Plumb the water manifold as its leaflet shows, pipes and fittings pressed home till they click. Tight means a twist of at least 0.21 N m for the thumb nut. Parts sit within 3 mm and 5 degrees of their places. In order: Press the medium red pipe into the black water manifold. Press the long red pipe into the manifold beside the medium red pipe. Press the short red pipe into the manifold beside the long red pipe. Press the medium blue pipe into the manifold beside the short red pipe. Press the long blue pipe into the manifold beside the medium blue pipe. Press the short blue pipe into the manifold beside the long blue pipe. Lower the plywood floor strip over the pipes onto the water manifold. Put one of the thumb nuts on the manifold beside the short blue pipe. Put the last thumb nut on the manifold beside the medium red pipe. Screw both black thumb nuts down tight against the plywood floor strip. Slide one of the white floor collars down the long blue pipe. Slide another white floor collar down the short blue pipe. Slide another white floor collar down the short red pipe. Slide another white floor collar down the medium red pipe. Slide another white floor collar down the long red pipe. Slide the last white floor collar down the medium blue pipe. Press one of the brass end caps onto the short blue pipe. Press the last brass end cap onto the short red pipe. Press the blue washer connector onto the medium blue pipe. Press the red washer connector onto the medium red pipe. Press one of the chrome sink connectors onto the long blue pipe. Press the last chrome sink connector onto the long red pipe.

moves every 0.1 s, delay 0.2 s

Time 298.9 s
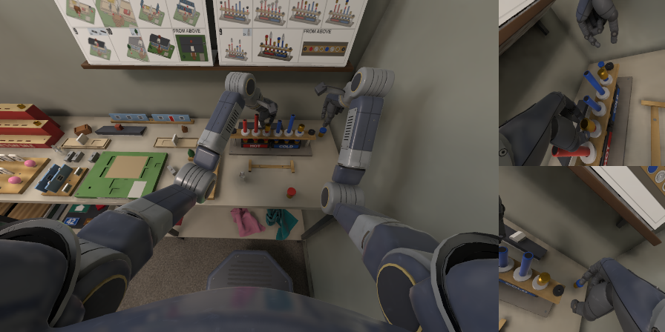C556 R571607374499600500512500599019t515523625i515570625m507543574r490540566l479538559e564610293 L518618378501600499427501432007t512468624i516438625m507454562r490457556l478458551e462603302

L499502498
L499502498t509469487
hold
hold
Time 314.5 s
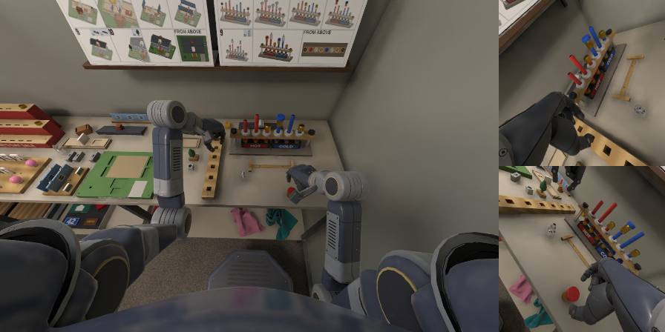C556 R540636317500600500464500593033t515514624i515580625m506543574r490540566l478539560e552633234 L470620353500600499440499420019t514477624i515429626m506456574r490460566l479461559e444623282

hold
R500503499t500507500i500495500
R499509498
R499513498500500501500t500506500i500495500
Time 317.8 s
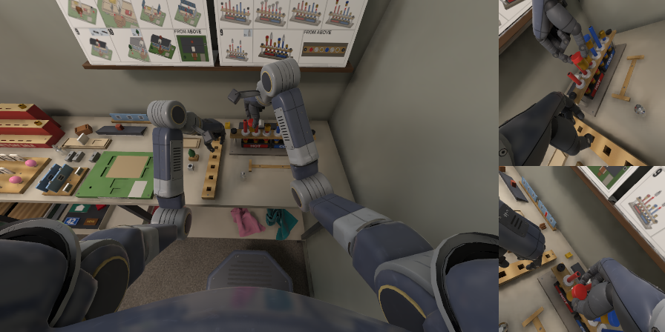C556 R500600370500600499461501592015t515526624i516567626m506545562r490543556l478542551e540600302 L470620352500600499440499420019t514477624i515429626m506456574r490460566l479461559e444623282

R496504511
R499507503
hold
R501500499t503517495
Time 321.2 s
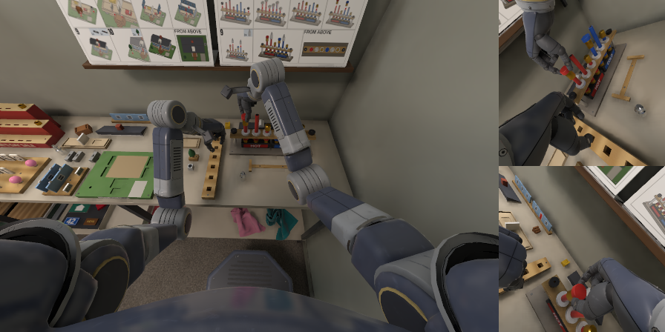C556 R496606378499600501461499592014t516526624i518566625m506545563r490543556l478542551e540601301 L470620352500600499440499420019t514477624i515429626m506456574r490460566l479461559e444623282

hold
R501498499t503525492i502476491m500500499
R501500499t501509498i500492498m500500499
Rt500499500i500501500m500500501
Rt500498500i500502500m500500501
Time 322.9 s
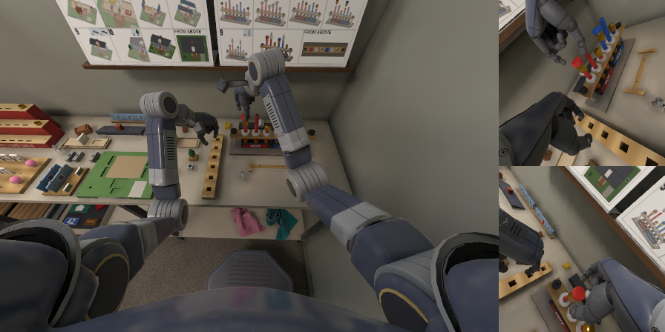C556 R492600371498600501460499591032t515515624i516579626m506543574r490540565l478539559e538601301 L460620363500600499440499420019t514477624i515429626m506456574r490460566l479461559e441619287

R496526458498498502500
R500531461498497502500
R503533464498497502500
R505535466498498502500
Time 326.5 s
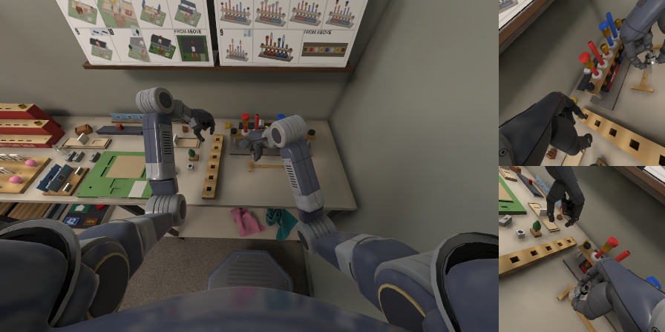C556 R507620348491599496463501593011t515527624i517561626m507544565r490541557l479541553e548623278 L458620365500600500440500420019t514477624i515429626m506456574r490460566l479461559e441618289

R531463526500506500500
R532466527500506500500r499501499
R533468527501507500500
R535472528501507500500
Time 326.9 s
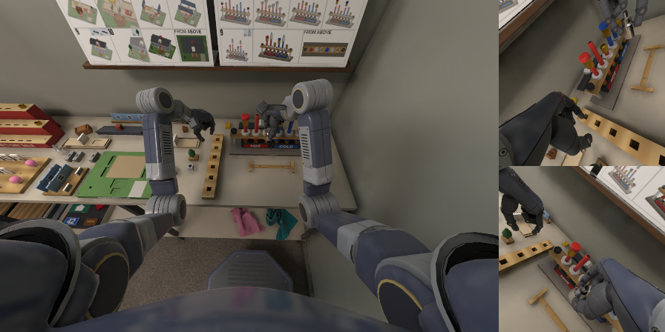C556 R521604360490599496473501596011t515527624i517561626m507545563r490542556l478541551e549613292 L458620365500600500440500420019t514477624i515429626m506456574r490460566l479461559e441618289

R537476529500507499500
R535485527500506500500
R530494523501505500500
R519501514
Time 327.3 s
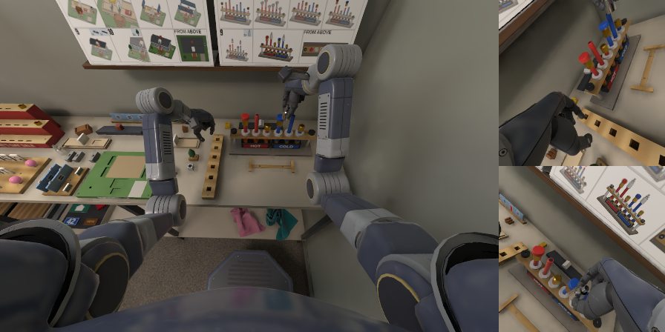C556 R537594373490599497483501598011t515527624i517561626m507545563r490542556l478541551e554602301 L458620365500600500440500420019t514477624i515429626m506456574r490460566l479461559e440618289

R508506505
R502505501t503518495r500501500
hold
hold
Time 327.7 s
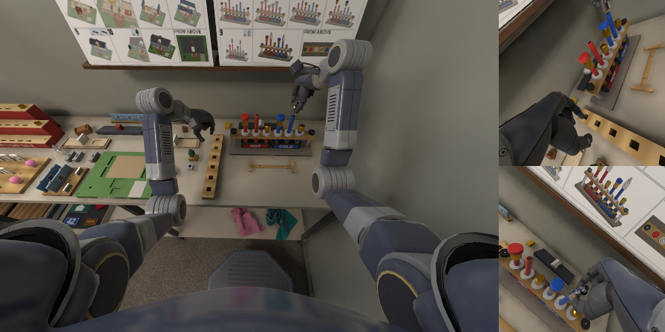C556 R542596378490599498485500599011t516527624i517561626m507545563r490542556l478541551e556602302 L458620365500600500440500420019t514477624i515429626m506456574r490460566l479461559e440618289

hold
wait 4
R500501499501500499500
R500503499
R500506499501500499500
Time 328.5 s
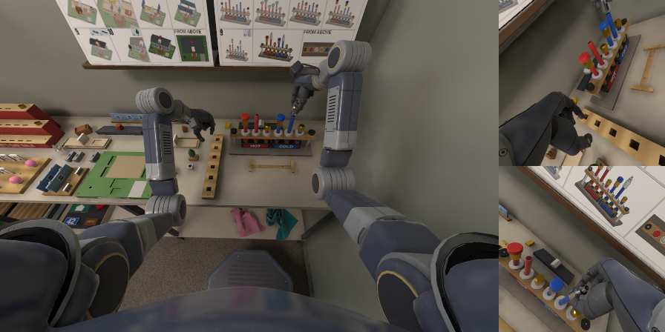C556 R542596378490600498485500599011t516527624i517561626m507545563r490543556l478541551e556602302 L458620365500600500440500420019t514477624i515429626m506456574r490460566l479461559e440618289

R501507499
R501507499
R500506498
hold
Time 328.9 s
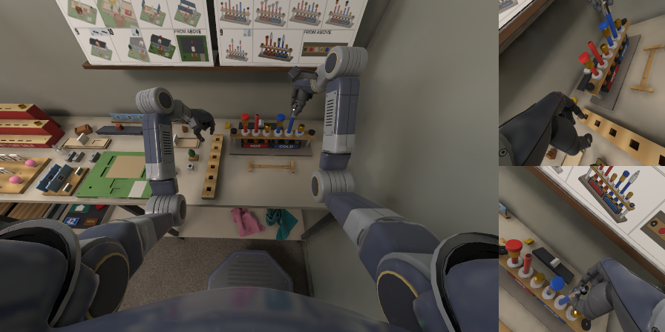C556 R542599378492600500485499599011t516527624i517561626m507545563r490543556l478541551e556604300 L458620365500600500440500420019t514477624i515429626m506456574r490460566l479461559e440618289

hold
R500500499
hold
R500501499t503521494i502479492
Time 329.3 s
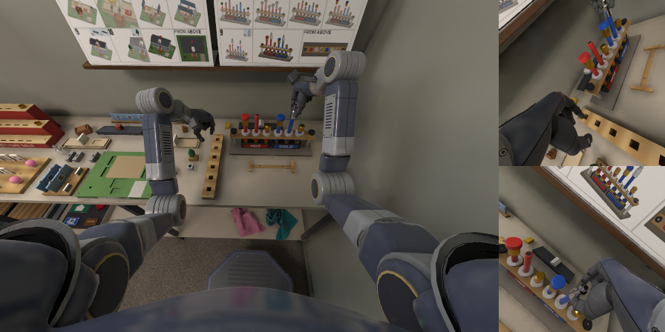C556 R542600378492600500485499599011t516527624i517561626m507545563r490543556l478541551e556605299 L458620365500600500440500420019t514477624i515429626m506456574r490460566l479461559e440618289

R500504499t504531488i504470485
R500508499t505532487i506469485
R500510498t503533487i506468485
R500511499
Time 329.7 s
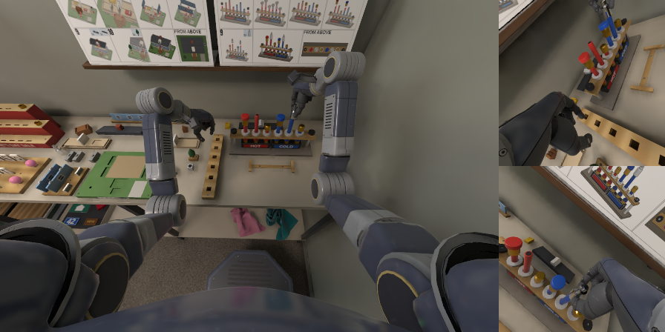C556 R542601378492600500485499599010t517527624i516560626m507545563r490543556l478541551e556606299 L458620365500600500440500420019t514477624i515429626m506456574r490460566l479461559e441618289

R500512499
R500513499
R500513499
R500509499
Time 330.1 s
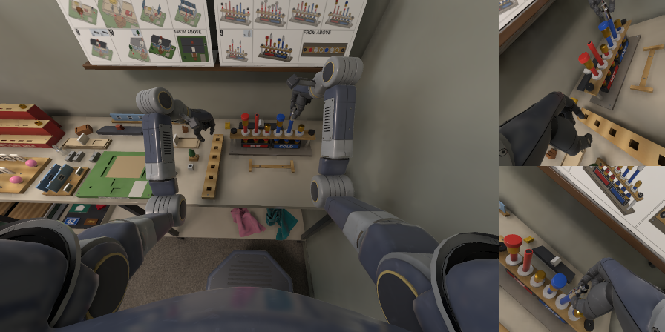C556 R542603378492600501485498599010t518528624i516561626m507545563r490543556l478541551e556607299 L458620366500600500440500420019t514477624i515429626m506456574r490460566l479461559e441618289

R500504499
R500500499e504497501
R499497499
R499495498
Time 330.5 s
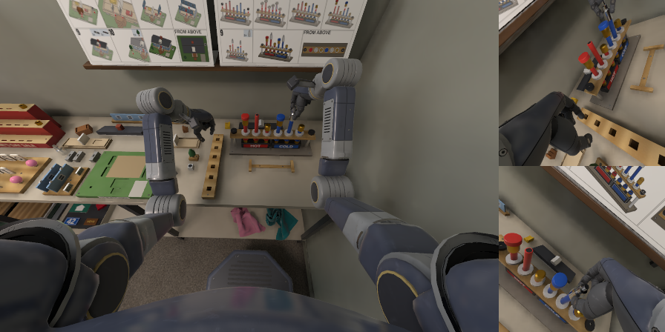C556 R542603378492600500485499599010t518528624i516561626m507545563r490543556l478541551e557606299 L458620366500600500440500420019t514477624i515429626m506456574r490460566l479461559e441618289

hold
hold
R500498498t501525492i505474489
R500500499t500509498i501491497
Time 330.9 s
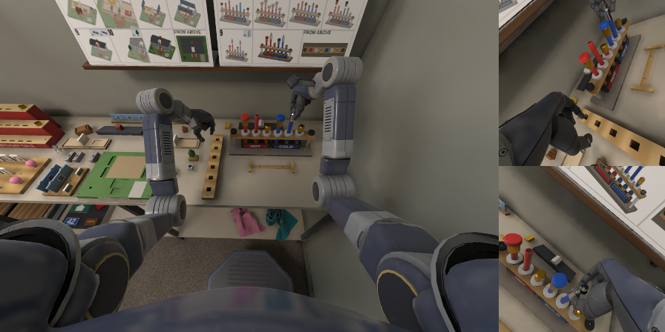C556 R542603377492600499485499599010t517528624i516561626m507545563r490543556l478541551e557606298 L458620365500600500440500420019t514477624i515429626m506456574r490460566l479461559e440618288

R500500499t500499500i500501500
Rt500498500i500502500
Rt500497500i500503500
Rt500496500i500503500
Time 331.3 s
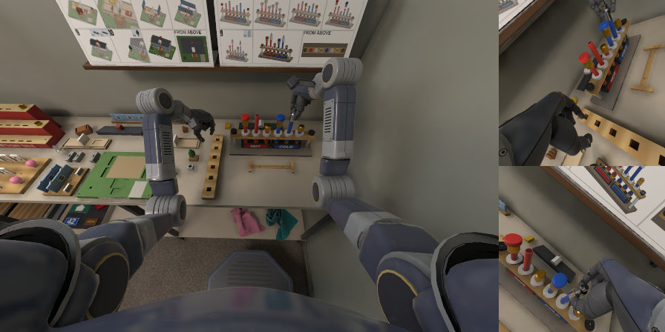C556 R542603378492600500485499599013t517526624i515563626m507545563r490543556l478541551e557607298 L458620365500600500440500420019t514477624i515429626m506456574r490460566l479461559e440619289

Rt499495500i500508500m500501503r500498503l500499504
Rt499498500i500506499m500499505r500497504l500499503
Rt499501500m500499508r500500505l501498506
R500498499t499502500m500499507r500500504l500500503
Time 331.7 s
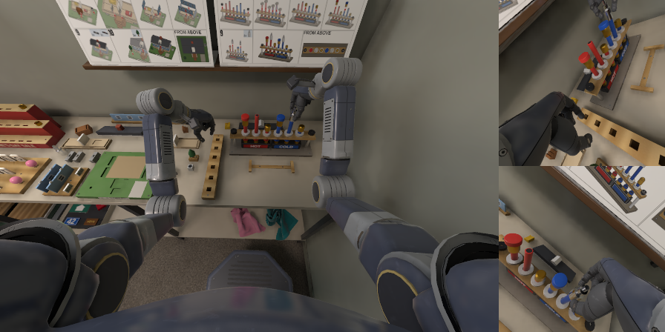C556 R542603378492600500485499599021t517521624i515569626m507545565r490542558l478541553e557607298 L458620365500600500440500420019t514477624i515429626m506456574r490460566l479461559e440619288

R500490499m500500505r500500502l500500503
R500480498r500500502
R500474498i500499500r500500502l501500502
R498473498m499500501r500500502
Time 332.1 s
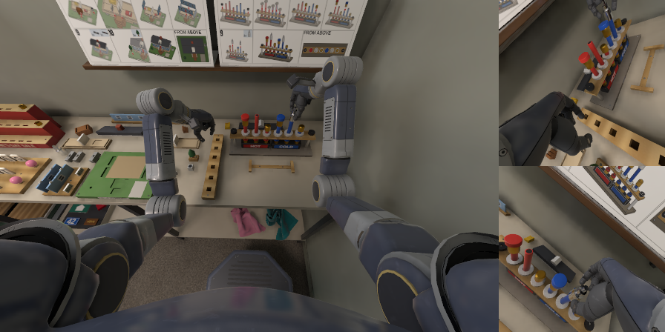C556 R542600378492600500485499599020t516523624i515571625m507544573r490541562l478540557e557604300 L458620365500600500440500420019t514477624i515429626m506456574r490460566l479461559e440619288

R489483496r500500502
R478497492500500499500m500500501l500499501
R468509486500500498500r500499501
R463517481500500498500r500499501
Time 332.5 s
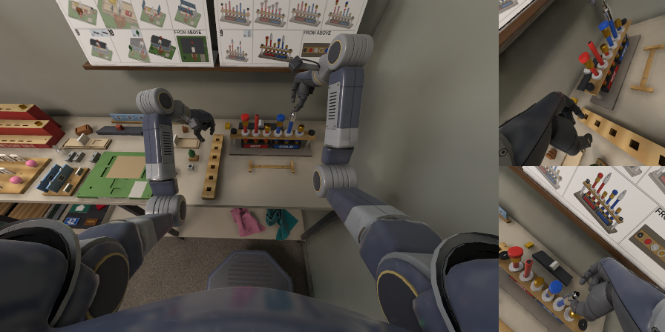C556 R538592377492600500485499599019t516523624i515570625m506543574r490541565l479540559e555601303 L458620365500600500440500420019t514477624i515429626m506456574r490460566l479461559e440619289

R466523476500500498500
R473527471500500498500
R484530468
R495532466500500498500
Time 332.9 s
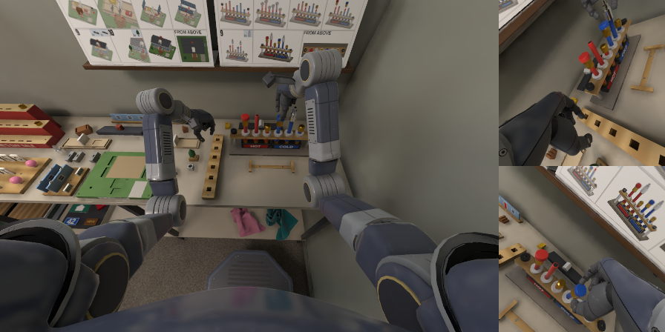C556 R525599369495600500485499599019t516523624i515570625m506543574r490540566l478539560e550607298 L458620365500600500440500420019t514477624i515429626m506456574r490460566l479461559e441619288

R508532466
R519530467499500498500
R527526470499500498500
R529523473
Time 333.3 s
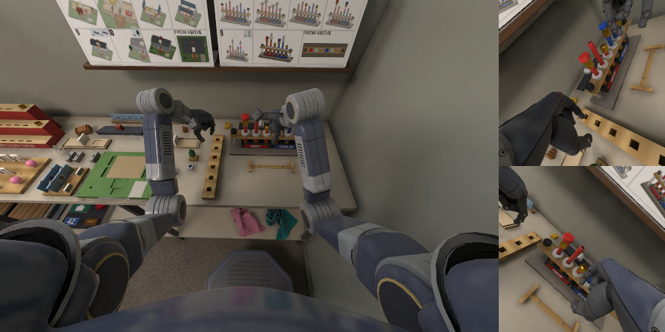C556 R524615353498600500485499599019t516523624i515570625m506543574r490540566l478539560e552623279 L458620365500600500440500420019t514477624i515429626m506456574r490460566l479461559e441619289

R525518481500500499500
R519513488
R510507494499500499500
hold
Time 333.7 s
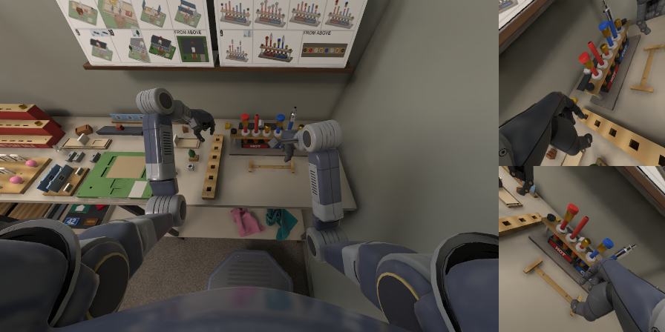C556 R535624344499600500486500599019t516523624i515570625m506543574r490540566l478539560e555629266 L458620365500600500440500420019t514477624i515429626m506456574r490460566l479461559e440619289

R500499499
hold
B500501500
B501508500
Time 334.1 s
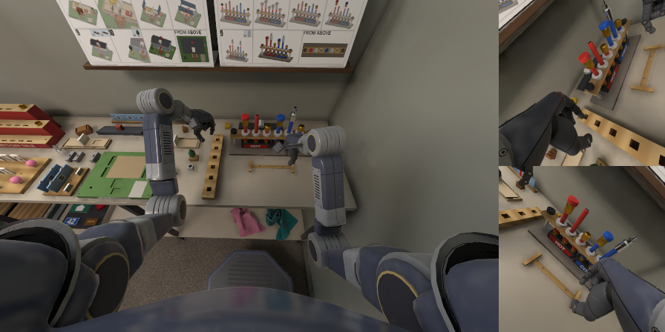C556 R537625342500600499485501599019t516523624i515570625m506543574r490540566l478539560e555629265 L458620365500600500440500420019t514477624i515429626m506456574r490460566l479461559e441618289

B504521500
L497500500500500499500 B507535501
B508546501
B509554501
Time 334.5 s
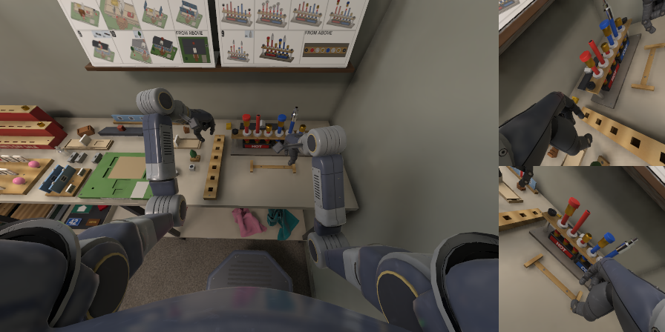C556 R535625343499600499486500599019t516523624i515570625m506543574r490540566l478539560e550629267 L457620366499600500440499420019t514477624i515429626m506456574r490460566l479461559e436618290

B510557501
B509554501
B508548501
L503499498 B507538500
